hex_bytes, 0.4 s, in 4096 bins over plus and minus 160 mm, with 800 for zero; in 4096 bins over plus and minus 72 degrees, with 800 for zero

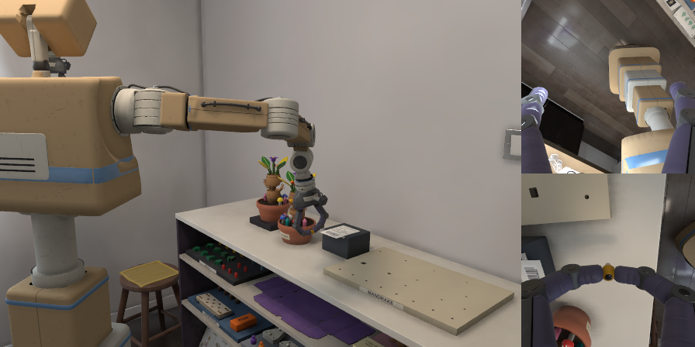R 154 447 1252, 16 99 6, -85 17 -49, 8, tips 0 -12 129, 0 12 130. L -693 60 1494, 0 100 0, 98 0 -18, 126, tips 0 75 146, 0 -74 147. Base. Camera 565, 0 20 98, 100 1 0

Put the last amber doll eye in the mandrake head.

43C75F767AD588971EFFF8008008008008008007FE7F6803800800800000800800800800800800800800800
